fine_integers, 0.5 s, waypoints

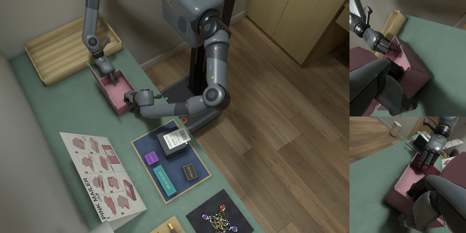R 483 -132 823, 0 -1 -100, 1 100 -1, 23, tips 16 26 123, 25 65 124, 6 65 124, -13 40 66. L 487 105 823, 30 0 -96, 1 100 0, 28, tips 17 -23 124, 25 -68 124, 6 -68 124, -13 -41 67. Base. Camera 685 800 2063, -25 -37 -90, -82 57 -1
48346,-13177,82260,-186,-31399,115,2308,1646,2584,12343,2521,6548,12409,560,6536,12396,-1309,3980,6554,48686,10473,82266,103,28412,-13,2782,1718,-2347,12360,2541,-6771,12430,560,-6788,12418,-1316,-4092,6681,0,0,0

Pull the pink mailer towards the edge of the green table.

48259,-13261,81316,-250,-31345,43,2205,1656,2583,12345,2507,6489,12374,560,6489,12365,-1305,4006,6668,48865,12234,90629,2754,29945,-231,5399,1718,-1148,12360,2641,-8171,12430,560,-8273,12431,-1316,-3986,6670,-34,0,0
